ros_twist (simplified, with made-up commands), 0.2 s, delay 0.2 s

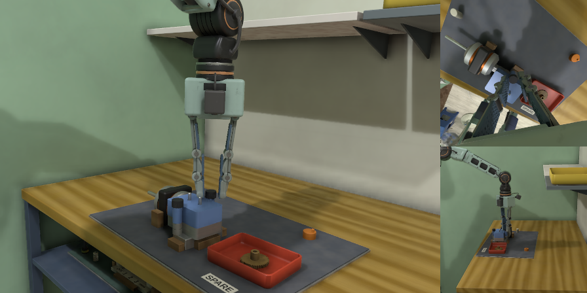R 535 161 95, -1 -1 -100, 75 -66 0, 25. Base. Camera 95 -313 288, 68 71 -19, 72 -69 3

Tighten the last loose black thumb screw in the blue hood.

twist: {linear: {x: 0.002, y: 0.002, z: -0.001}, angular: {x: -0.01, y: 0.03, z: 1.01}}
gripper: {position: 0.033}
cmd_vel: {linear: {x: 0.000, y: 0.000}, angular: {z: 0.00}}
